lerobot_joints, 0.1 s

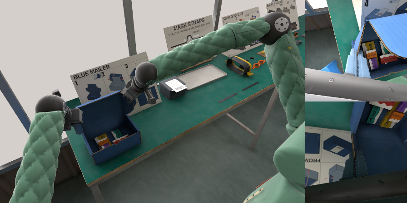R joints 143 8 -117 97 -65 56 60, 722 200 188, 49 17 -85, -34 94 -1, 2. L joints -34 113 56 103 113 -72 1, 746 449 190, 45 -27 -85, -52 -85 0, 2. Torso joints 304. Base. Camera 78 538 782, 62 -45 -64, -62 -79 -4
{"right_j1.pos": 143.5, "right_j2.pos": 7.9, "right_j3.pos": -117.3, "right_j4.pos": 96.9, "right_j5.pos": -65.4, "right_j6.pos": 55.5, "right_j7.pos": 60.3, "right_grip.pos": 2, "left_j1.pos": -34.0, "left_j2.pos": 112.9, "left_j3.pos": 56.0, "left_j4.pos": 102.8, "left_j5.pos": 112.6, "left_j6.pos": -72.2, "left_j7.pos": 0.8, "left_grip.pos": 2, "t1.pos": 303.8, "forward.pos": 0.0, "left.pos": 0.0, "turn_left.pos": 0.0}

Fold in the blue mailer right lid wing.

{"right_j1.pos": 145.4, "right_j2.pos": 4.4, "right_j3.pos": -119.0, "right_j4.pos": 95.2, "right_j5.pos": -63.8, "right_j6.pos": 58.2, "right_j7.pos": 68.9, "right_grip.pos": 0, "left_j1.pos": -32.0, "left_j2.pos": 113.8, "left_j3.pos": 54.1, "left_j4.pos": 105.5, "left_j5.pos": 107.4, "left_j6.pos": -72.0, "left_j7.pos": 13.6, "left_grip.pos": 0, "t1.pos": 302.9, "forward.pos": 0.0, "left.pos": 0.0, "turn_left.pos": 0.0}
